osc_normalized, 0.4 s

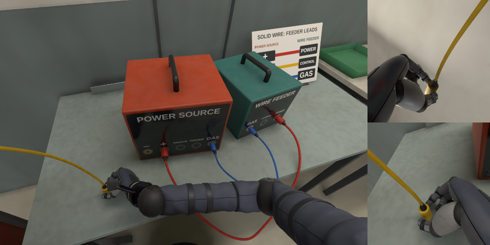R 365 221 36, -7 79 -60, 99 1 -10, 14, tips 16 25 124, 15 66 126, 7 43 74, -10 40 66, -21 40 59. L 375 236 791, 61 59 53, -74 67 10, 6, tips 15 -33 124, 15 -63 125, 7 -45 63, -10 -43 56, -22 -41 51. Base. Head -6 49. Camera 128 -8 606, 66 -7 -75, -10 -100 0

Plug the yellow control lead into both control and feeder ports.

[-0.004, 0.000, 0.135, 0.000, 0.000, 0.000, 1.00, -0.006, 0.027, 0.000, 0.001, -0.030, 0.000, 0.000, 0.000, 0.000, 0.000, 0.000, 0.000, 0.000, 0.000, 0.000, -0.003, -0.002, 0.136, 0.000, 0.000, 0.000, 1.00, 0.009, 0.000, 0.000, 0.000, 0.000, 0.000, 0.000, 0.000, 0.000, 0.000, 0.000, 0.000, 0.000, 0.000, 0.000, 0.000, 0.000, 0.000, 0.000, 0.000]
